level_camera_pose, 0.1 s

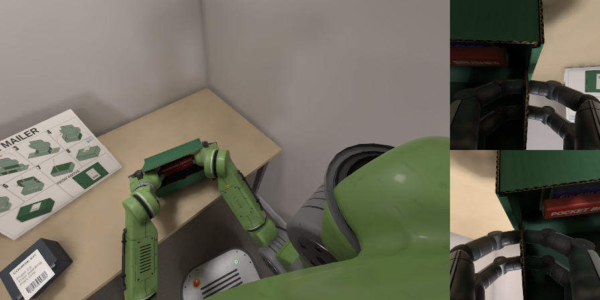R -94 595 428, -30 68 67, -92 -3 -38, 0, tips 18 -10 131, 18 4 130, -18 6 130, -18 -9 130. L -298 604 332, -33 60 73, -90 4 -44, 0, tips 18 8 129, 18 -6 130, -18 -7 131, -18 7 131. Base. Camera 714, 0 81 59, 100 0 0
R476649357470568567408497462000t500500500i500500500m500500500r500500500 L425651333467560573410504456000t500500500i500500500m500500500r500500500 B500500500

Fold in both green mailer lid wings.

R477654355467558575407496462000t500506496i501490493m501487491r501510495 L426654332466556575410504456000t500495498i500512493m500514490r500487492
